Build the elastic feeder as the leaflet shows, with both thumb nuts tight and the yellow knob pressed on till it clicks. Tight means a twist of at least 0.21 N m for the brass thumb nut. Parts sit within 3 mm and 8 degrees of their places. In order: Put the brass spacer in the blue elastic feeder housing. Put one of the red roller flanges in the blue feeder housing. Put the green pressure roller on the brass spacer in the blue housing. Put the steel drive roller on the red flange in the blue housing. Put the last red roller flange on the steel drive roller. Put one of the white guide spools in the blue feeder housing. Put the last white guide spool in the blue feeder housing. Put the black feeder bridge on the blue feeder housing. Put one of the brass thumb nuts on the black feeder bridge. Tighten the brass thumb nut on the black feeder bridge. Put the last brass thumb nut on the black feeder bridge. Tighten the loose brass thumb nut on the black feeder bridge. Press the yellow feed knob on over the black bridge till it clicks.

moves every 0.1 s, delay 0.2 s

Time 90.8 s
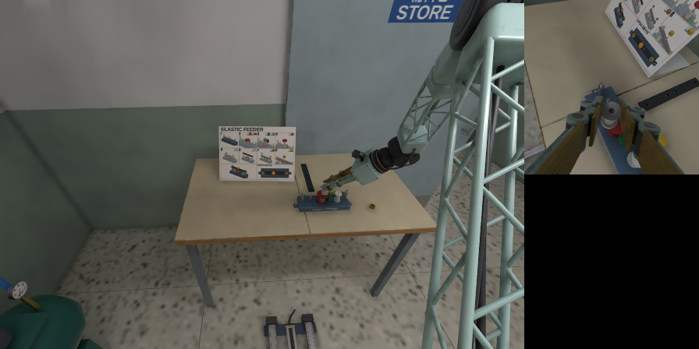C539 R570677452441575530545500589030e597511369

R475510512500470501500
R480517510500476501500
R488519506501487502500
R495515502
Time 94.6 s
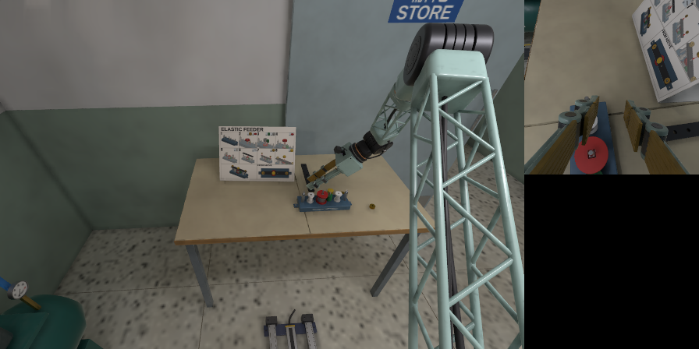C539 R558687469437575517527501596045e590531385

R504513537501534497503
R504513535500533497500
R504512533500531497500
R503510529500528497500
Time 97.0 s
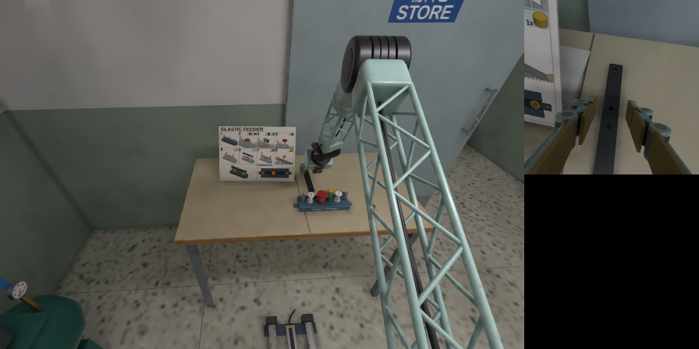C539 R562704510498580560600500504051e559539394

R500507502
hold
hold
R500500501501500500460
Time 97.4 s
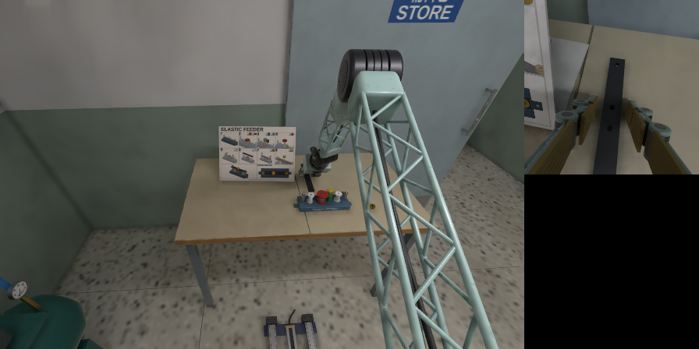C539 R562711512498580560600500504051e559545397

R500500500501500500460
R500499500500500500460
R500499500500500500460
R500500500500500500467
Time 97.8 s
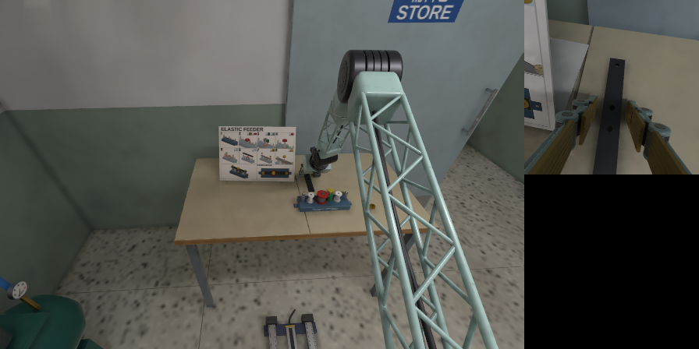C539 R562711512498579561600500504046e559545397

hold
hold
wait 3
R500494500
R500486500
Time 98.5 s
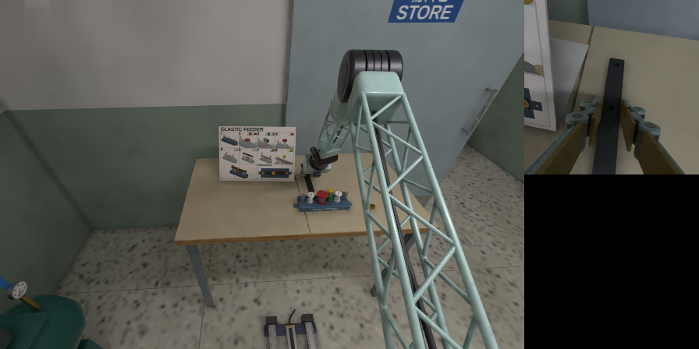C539 R562711512498579561600500504031e559545397

R501473499
R501465497499498500500
R503466493499495500500
R504473490499493500500
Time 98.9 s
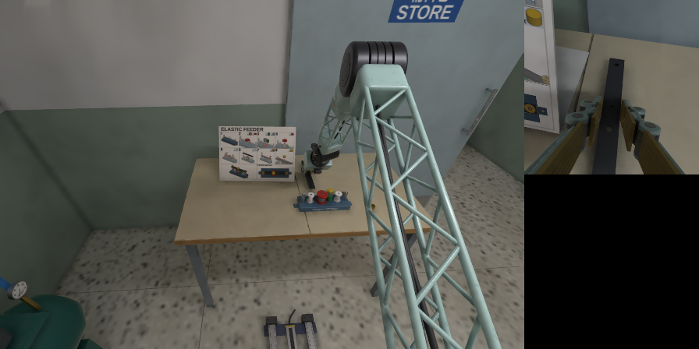C539 R562703512498579561600500504031e559540395

R505479489500493501500
R506480488500493501500
R507481486500490501500
R509485480499486500500
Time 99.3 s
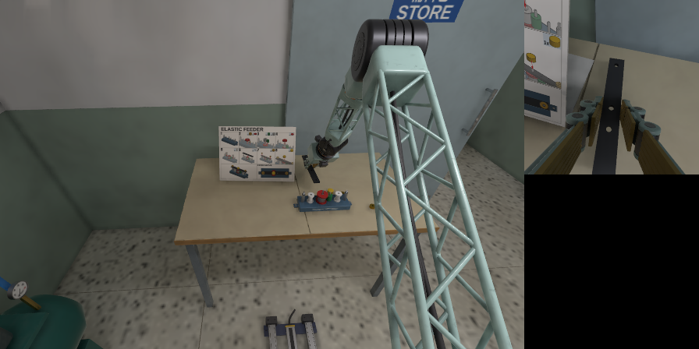C539 R564692509493579561599499513031e562530390

R511487476499484501500
R513489472499481501500
R515492468499477501500
R514493465499474502500
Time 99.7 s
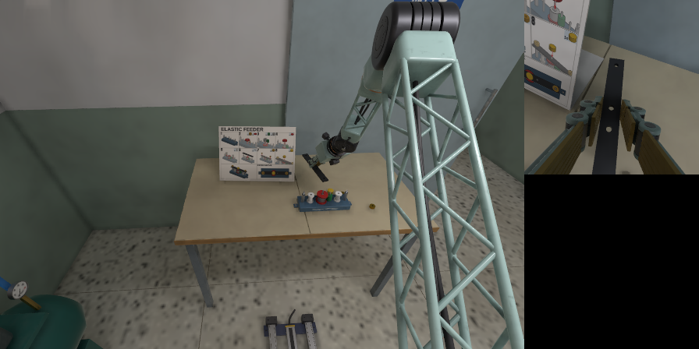C539 R568685501482579559595498532031e570522385

R512494464498472502500
R510496464498471502500
R507498465498470501500
R504499467498470501500
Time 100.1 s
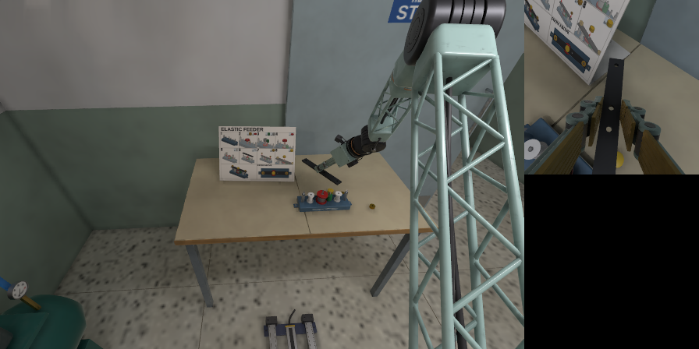C539 R573681485460579546574498567031e587519379

R501500467498469501500
R500501467498468501500
R500501468498468501500
R500502469498468501500
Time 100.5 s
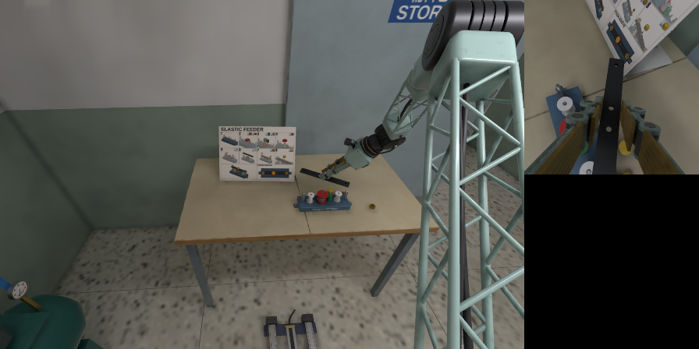C539 R574680472445579525539498592031e595523379

R500504470498470501500
R500507477498477501500
R499511487499487500500
R499512495499494500500
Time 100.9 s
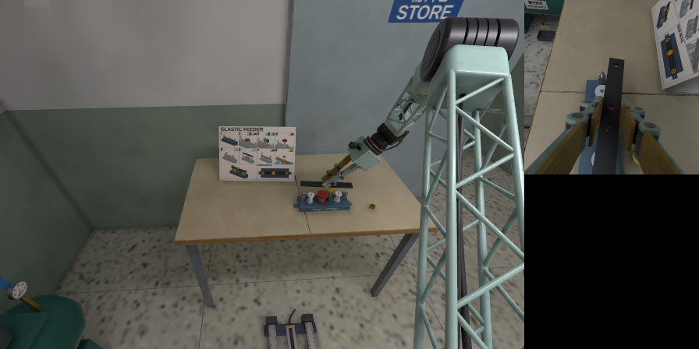C539 R574681461439579503503499600031e597528381

hold
hold
hold
hold
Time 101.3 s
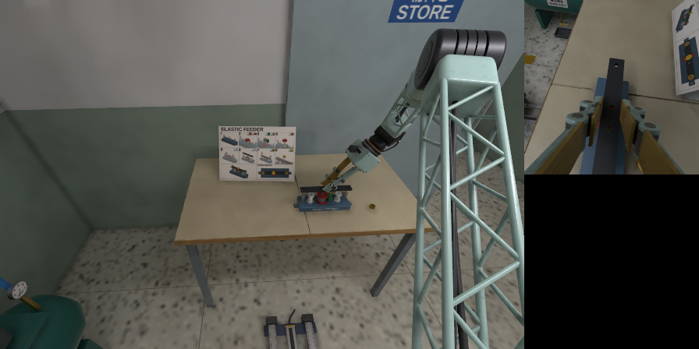C539 R574685459439579496494500600031e597533384

R500501500
R501502500
R501503500
R501504500
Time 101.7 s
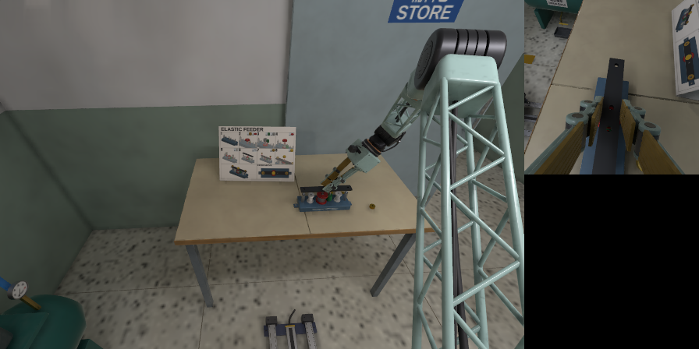C539 R574685459439579497495500600031e597533384

R500506500
R500506500
R500506500
R500505500
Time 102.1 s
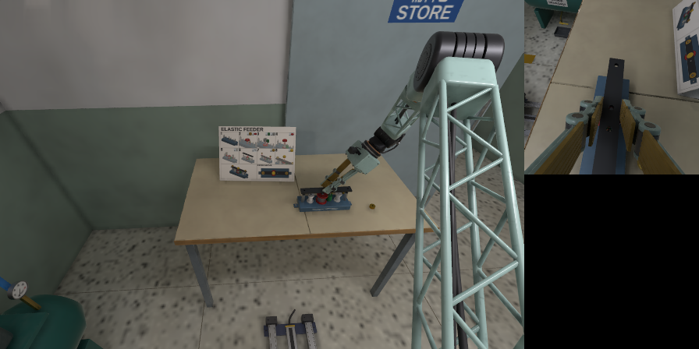C539 R574687458439579496495500600031e597535384

R500505500
R500505500
R500506500
R500506500
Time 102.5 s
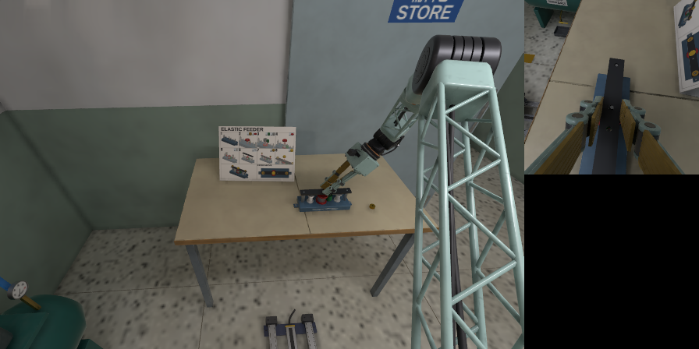C539 R574689458439579496495500600031e598536385

R500505500
hold
hold
R500500500
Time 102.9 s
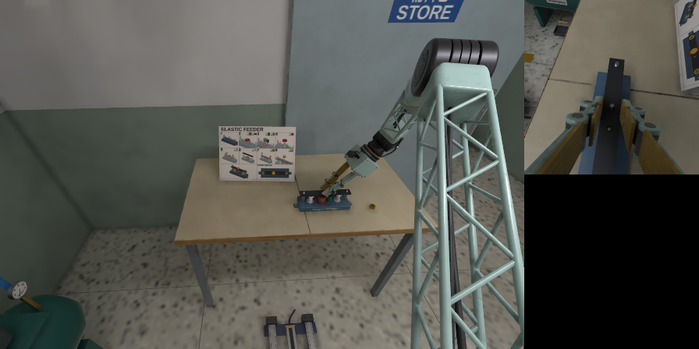C539 R574691459439579497495500600031e598538386

hold
hold
hold
R500500500500500500515
R500500500500500500511
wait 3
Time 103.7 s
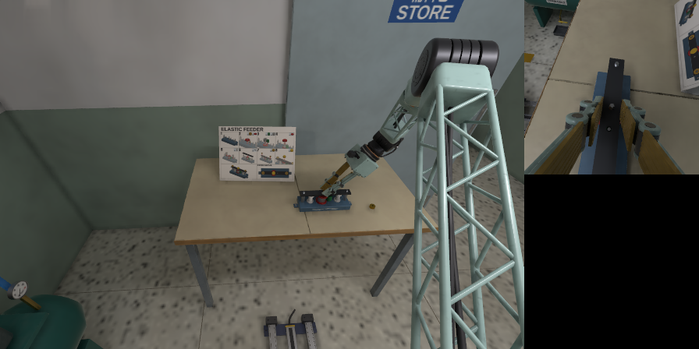C539 R574691459439579497495500600035e598538386

hold
R500499500
R501494500
R504488499500497499500
R513483498502488496500
R523482498504478493500
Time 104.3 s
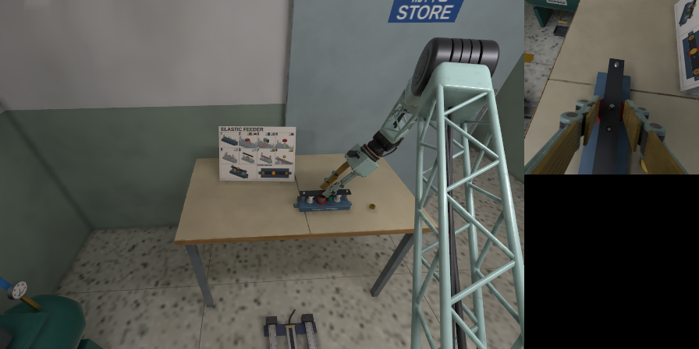C539 R574690458439579497495500600042e598537385

R531488497505471491500
R534496496505468490503
R536500496505466489500
R536500496505466488500
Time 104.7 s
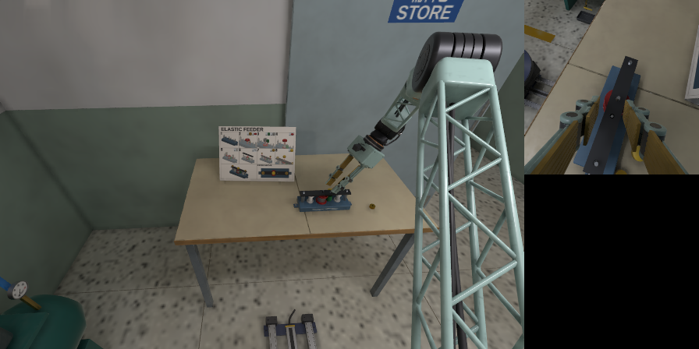C539 R583684458448584486468496595042e597535385

R536499496505466488500
R536500497506466488500
R537499497509466490500
R536498497511466493500
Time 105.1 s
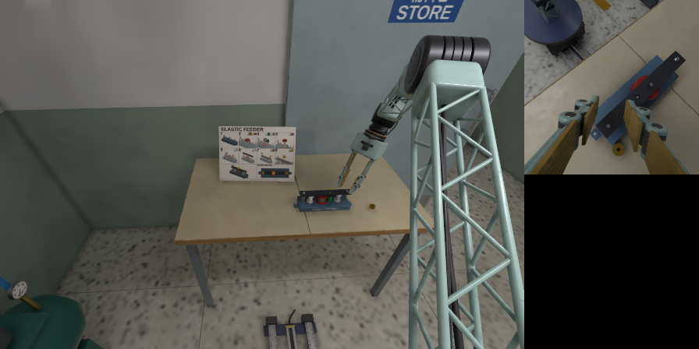C539 R598683456470592474428496569045e593537387

R537498496511466496500
R536499497512467497503
R536500497512467497500
R535503497512467497500
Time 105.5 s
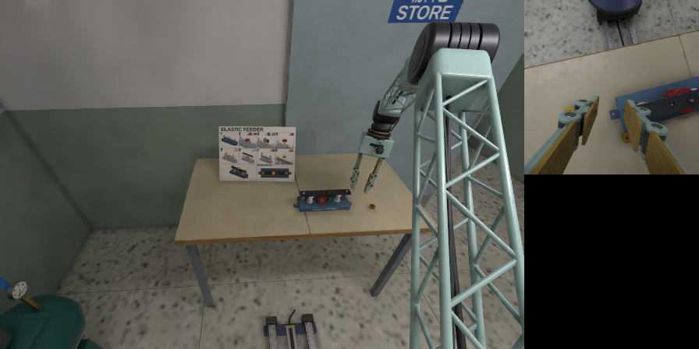C539 R613683454489597479404495526045e593529383

R534512497512469497500
R530523497511473498500
R520530498507482498500
R511533499504490498500
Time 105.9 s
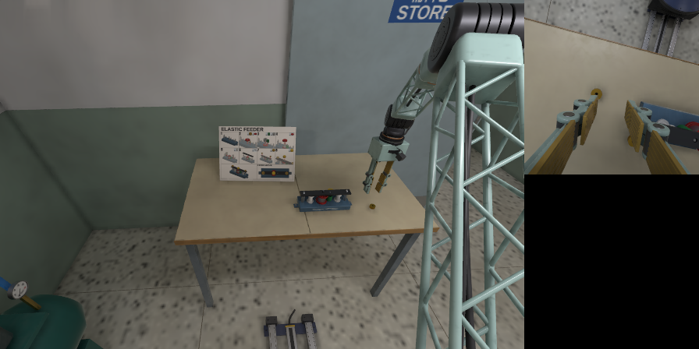C539 R627685453498600493402496479048e598522377

R504528500
R501519500502499499500
R500509500
hold
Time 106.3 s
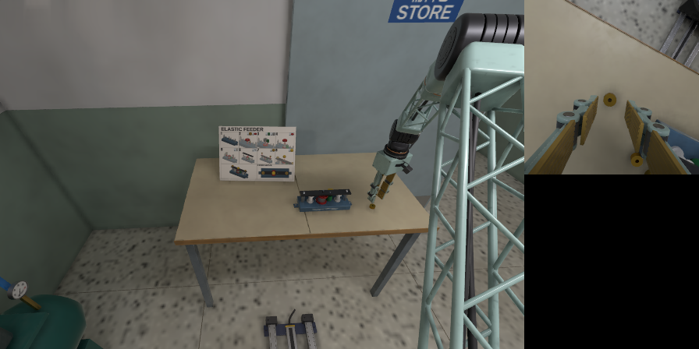C539 R633698453500600499408499461048e603528379

hold
R500501500
R500505501
R500511501
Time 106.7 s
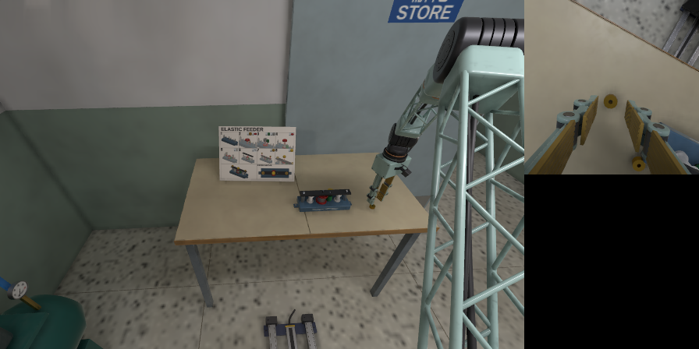C539 R633700453500600500408500461048e603528379

R500520501
R500525501500499500500
R501522501
R500515501
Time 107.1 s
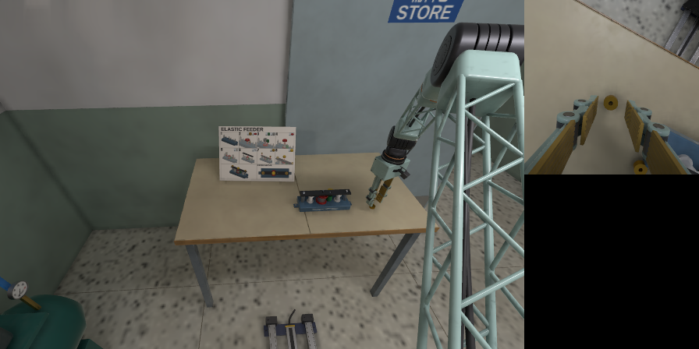C539 R633706453500600500408500461048e604534381

R500507500
R500502500
hold
R500499500500500500460
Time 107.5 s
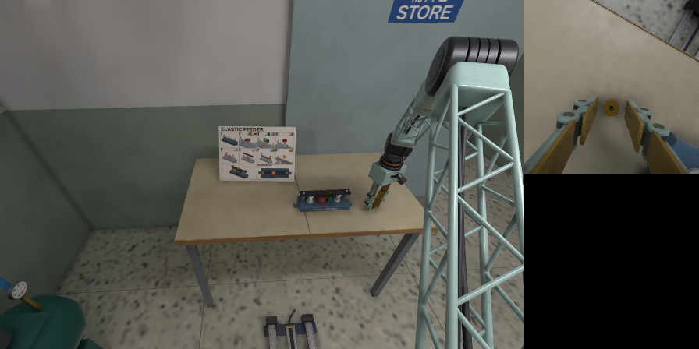C539 R633711453500600500408500460048e604537383

R500500500500500500460
R500500500500500500460
R500500500500500500460
R500500500500500500471
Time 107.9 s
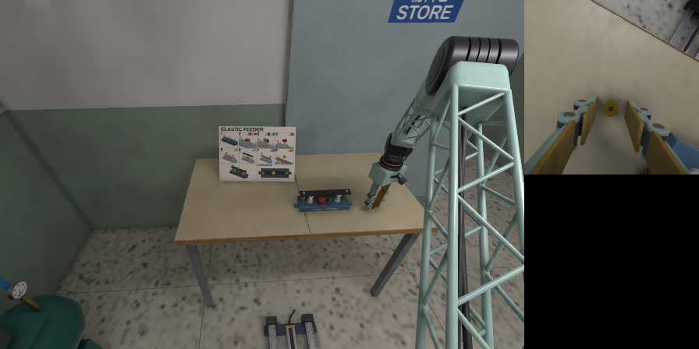C539 R633711453500600500408500460036e604537383

hold
hold
hold
R500494500
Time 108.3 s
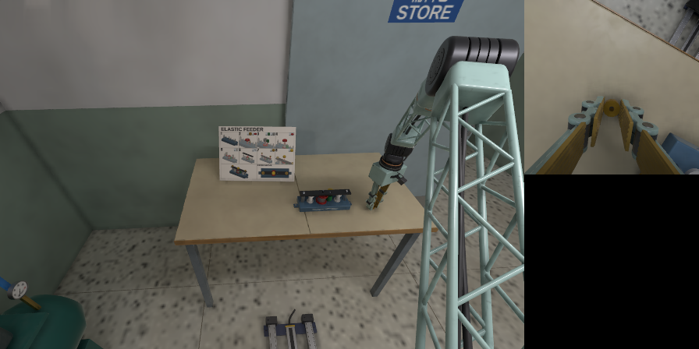C539 R633711453500600500408500460026e604537383

R499487501
R496474501500497500500
R492466502499492500500
R483463503499482500500
R475467505499474500500
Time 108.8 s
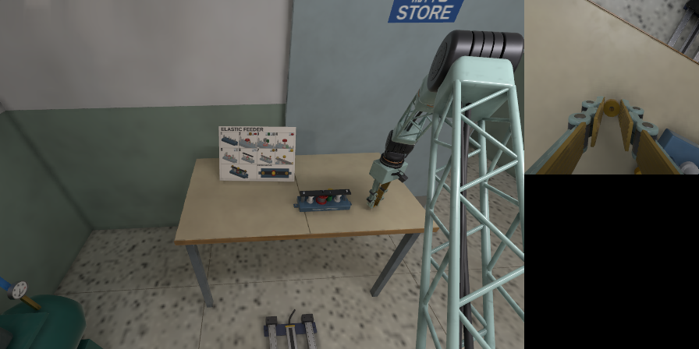C539 R633706453500600501409500459026e603532381

R470476506499470500500
R469482506499469500500
R469487506499468501500
R469487506499468501500
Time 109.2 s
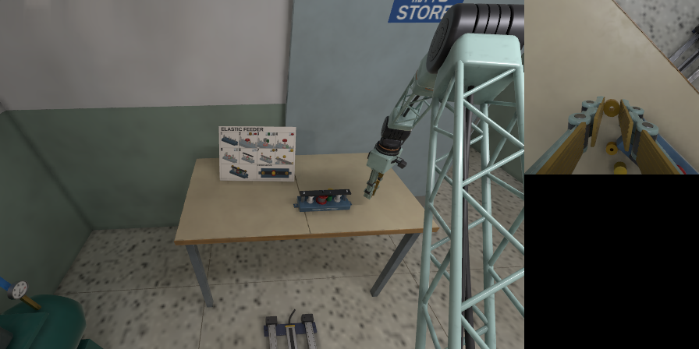C539 R624692455501600501427501431026e595522378

R469487506499468501500
R469487506499468501500
R470489506500470501500
R474493505500474501500
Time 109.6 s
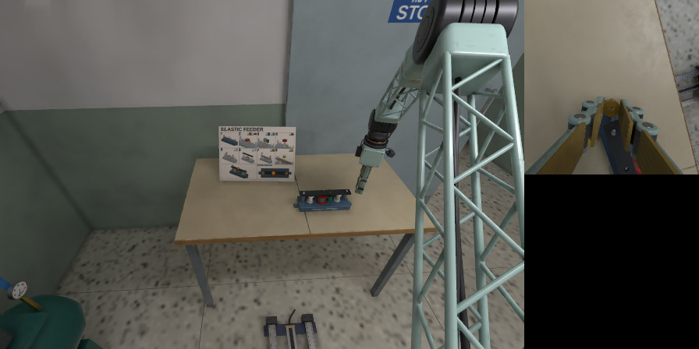C539 R610687458501600500467500406026e586518378

R483502503500483501500
R493508501500493501500
R499508501500498501500
hold
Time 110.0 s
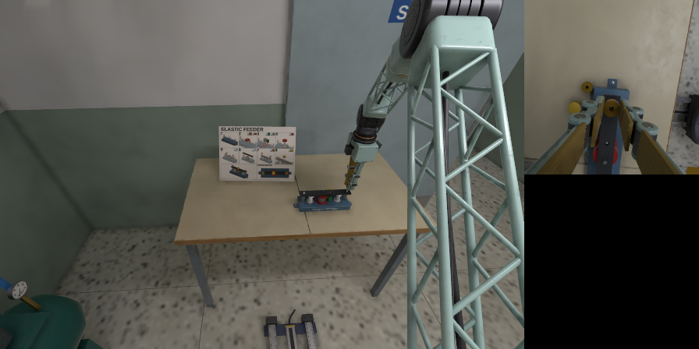C539 R600684460501600500504500400026e580516379

hold
hold
hold
R499501499
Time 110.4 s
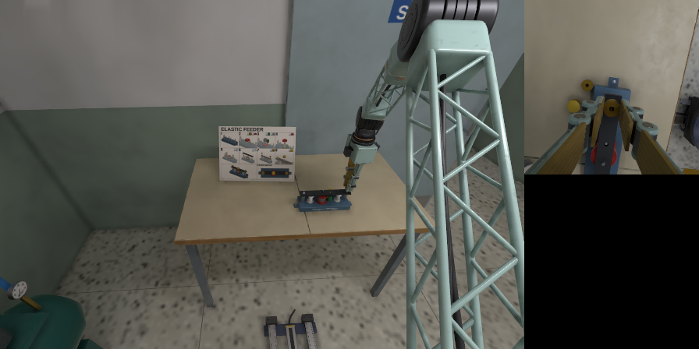C539 R600686460500600500506500400026e580518380

R499502499
R500504500
R500505500
R500506500
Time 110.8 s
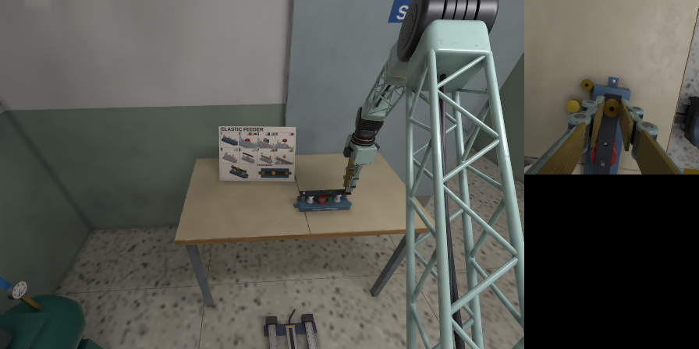C539 R599686460500600500506500400026e580518380

R500505500
R500500500
hold
hold
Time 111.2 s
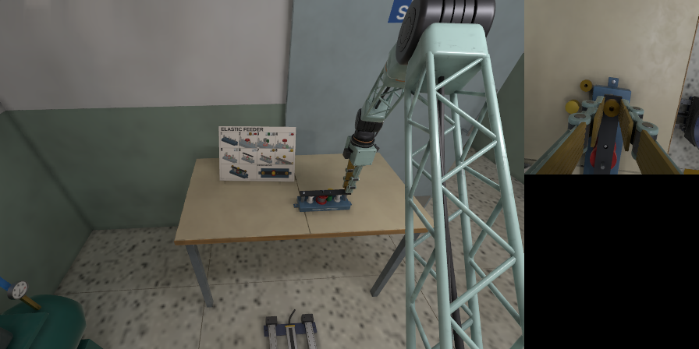C539 R599688460500600500506500400026e580519381

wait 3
R500500500500503500500
R500500500500517500500
R499500500501533500500
R499501500501540500500
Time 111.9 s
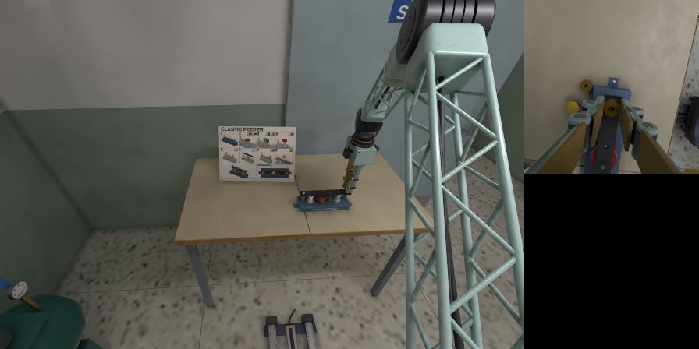C539 R599688460500600500504500400026e580519381

R499501500500542500500
R499501500500542500500
R499501500500542500500
R499501500500541500500
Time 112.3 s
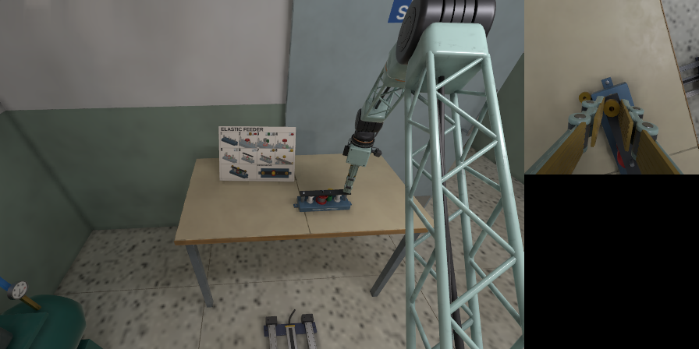C539 R599688460500600500446500416026e580519380

R499501500500542500500
R499501500500542500500
R498501500500541500500
R498501500500541500500
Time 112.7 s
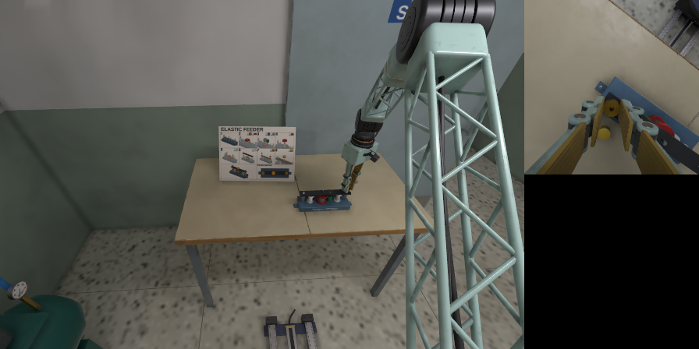C539 R599688460500600500410500456026e580519380

R498501500500542500500
R498501500500542500500
R498501500500541500500
R498501500500541500500
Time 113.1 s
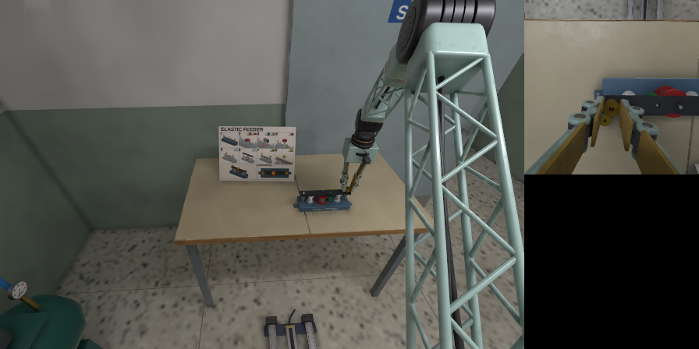C539 R599688460500600500401500516026e580519380

R498501500500542500500
R498501501500542500500
R498501501500542500500
R498501501500541500500
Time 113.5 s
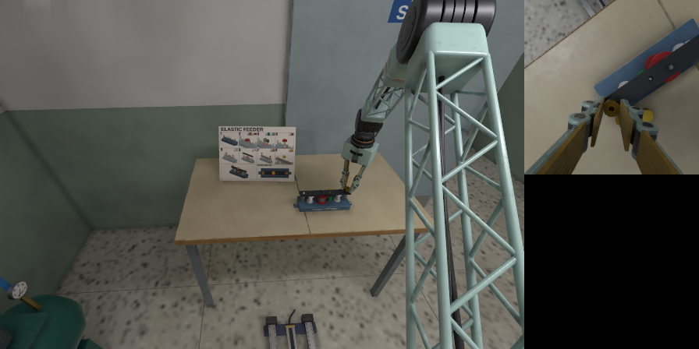C539 R599688460500600500434500575026e580519380

R498501501500541500500
R498501501500541500500
R498501501500542500500
R498501501500542500500
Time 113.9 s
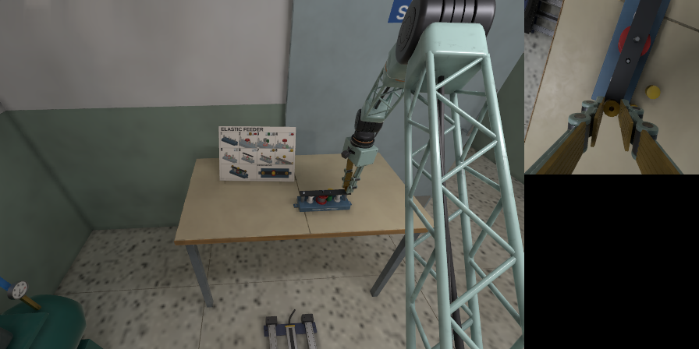C539 R599688460501600500481500598026e580519381

R498501501500541501500
R499501501501541501500
R499501501501542500500
R499501502501542500500
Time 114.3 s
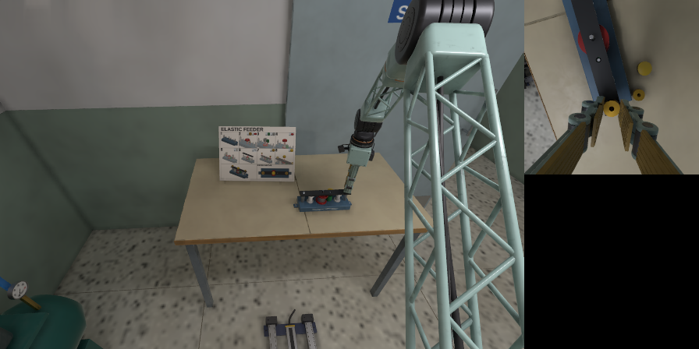C539 R599688460501600500541500591026e580519381

R499501502501541500500
R499501502501541500500
R499501501501542500500
R499501501501541500500
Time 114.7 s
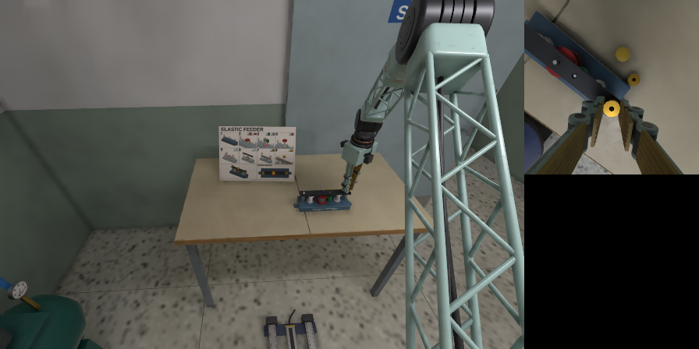C539 R599688460500600499590500544026e580519381

R499501501501528500500
R499501501501511500500
hold
hold
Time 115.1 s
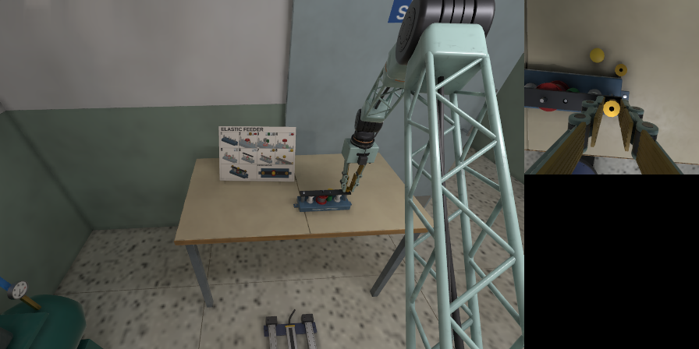C539 R599688460500600500600500499026e580519381

R500500500500500500500
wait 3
R500500500500500500514
R500500500500500500511
hold
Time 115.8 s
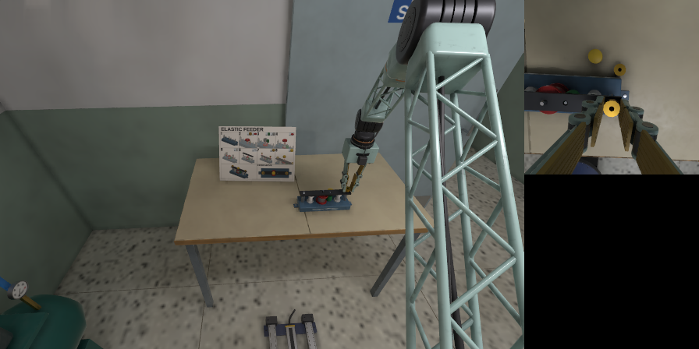C539 R599688460500600500600500497026e580519380

hold
R500500500500496500500
R499500501500482500500
R499501501500467500500
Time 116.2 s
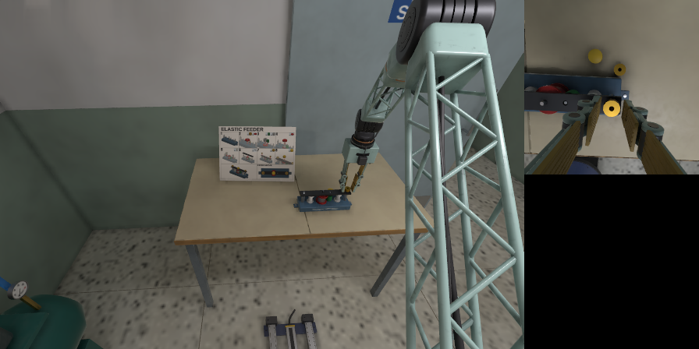C539 R599688460500600500600500497037e580519380

R499501500500460500500
R500501500500459500500
R500500500500458500500
R500500500500458500500
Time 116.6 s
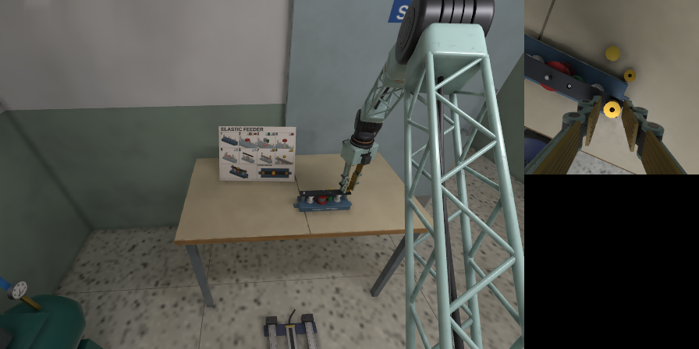C539 R599689460500600500590500543037e580519381

R500500500500458500500
R500499500500459500500
R500500500500458500500
R500500500500458500500
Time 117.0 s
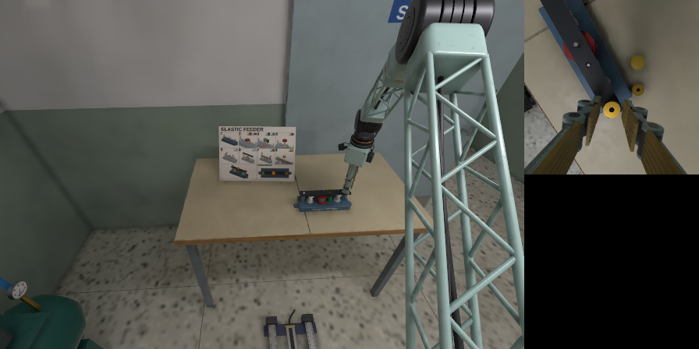C539 R599689460500600500548500588037e580519381

R500500500500458500500
R500500500500459500500
R500500500500458500500
R500500500499458500500
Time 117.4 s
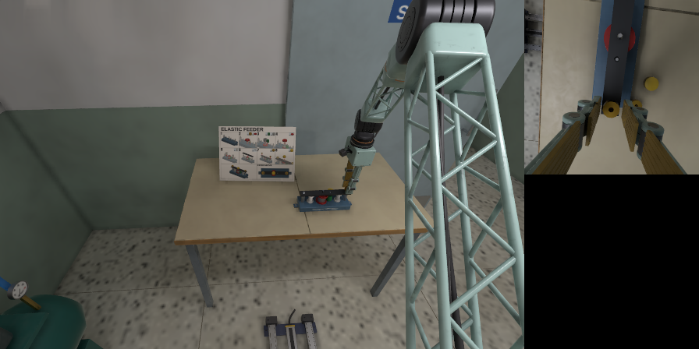C539 R599688460500600500489500599037e580519380

R500500500499458500500
R500500500500459500500
R500500500500459500500
R500500500500458500500
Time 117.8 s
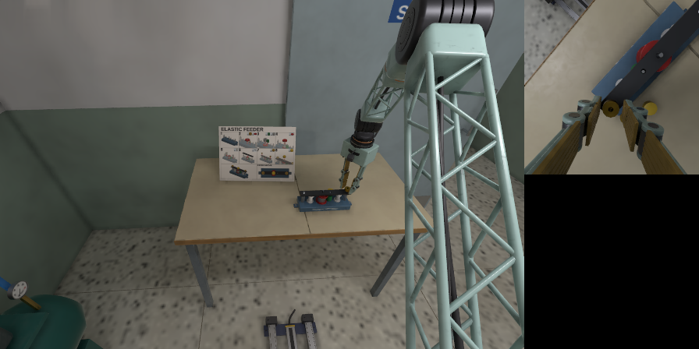C539 R599689460500600500428500569037e580519381

R500500500500458500500
R500500500500459500500
R500500500500459500500
R500500500500458500500
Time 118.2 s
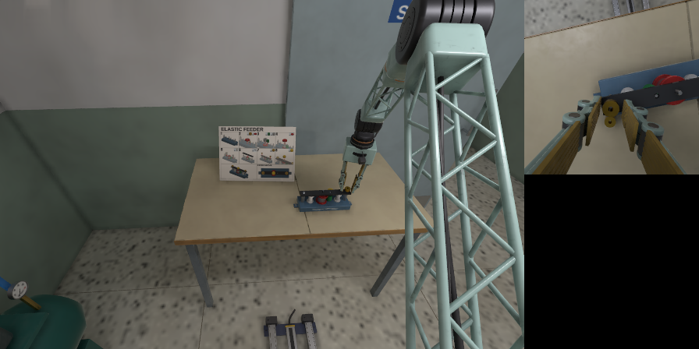C539 R599688460500600500402500522037e580519381

R500500500500458500500
R500500500500458500500
R500500500500459500500
R500500500500459500500
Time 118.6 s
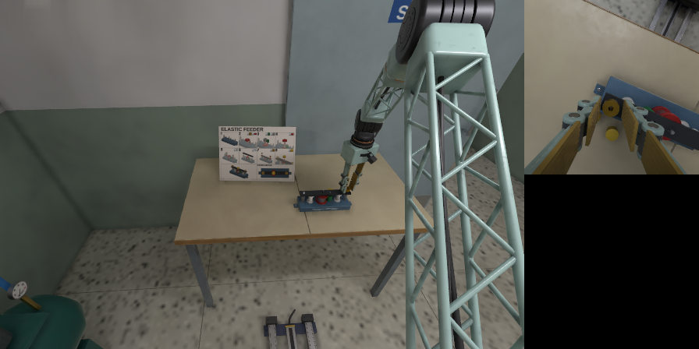C539 R599688460500600500408500461037e580519381

R500500500500458500500
R500500500500458500500
R500500500500458500500
R500500500500459500500
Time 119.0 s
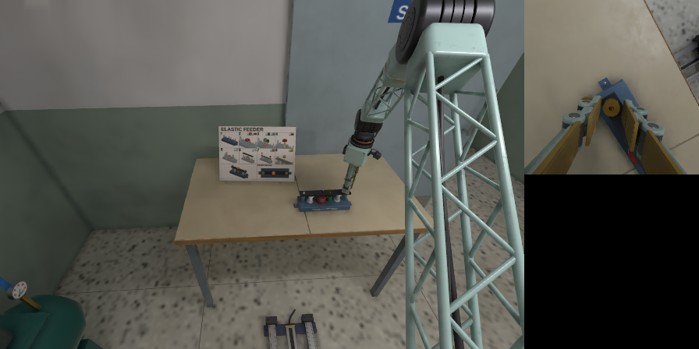C539 R599689460500600500448500415037e580519381

R500500500500459500500
R500500500500458500500
R500500500500458500500
R500500500500459500500
